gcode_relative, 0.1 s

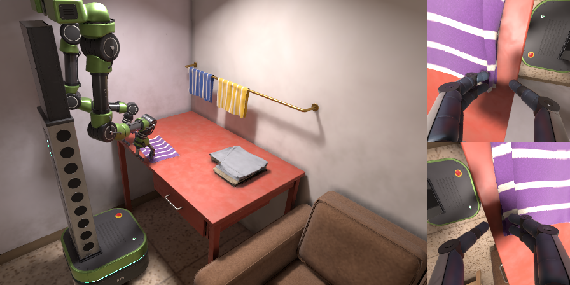R 306 -86 809, 21 1 -98, 97 -11 21, 34, tips 0 -26 146, 12 25 147, -12 25 147. L 310 145 808, 21 1 -98, -98 -5 -21, 34, tips 0 26 146, 12 -25 147, -12 -25 147. Base. Camera -308 -1535 1747, 54 70 -47, 80 -60 4

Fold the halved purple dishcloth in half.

T1 G91 G1 X-1.7 Y0.3 Z8.2 A0.4 B-1.4 C-1.7 S40.4
T2 G91 G1 X-1.2 Y0.0 Z8.6 A-0.3 B-1.9 C1.6 S40.1
